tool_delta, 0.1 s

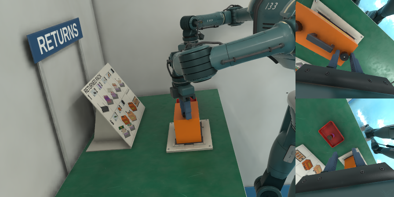R 151 383 1364, 0 100 0, 90 0 -44, 45. L 73 465 1073, 1 100 1, 26 1 -97, 33. Base. Camera 593, -5 34 94, 99 15 0

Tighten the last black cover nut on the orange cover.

R500500500 L499499500499500440500
